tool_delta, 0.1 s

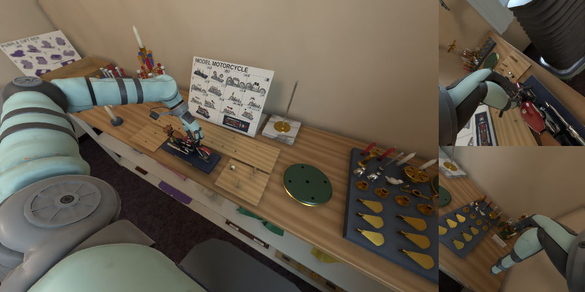R 555 216 -29, -1 100 0, 49 0 87, 81, tips 13 -10 103, 18 89 104, 3 90 105. L -128 451 417, -8 99 7, -85 -10 52, 8, tips 12 -28 105, 20 -49 105, 5 -49 105. Base. Head 30 44. Camera 1365, -5 77 64, 100 6 0

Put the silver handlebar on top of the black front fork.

R500500500 L500500502499500500492t500492497i499504498m500504498 B500500500
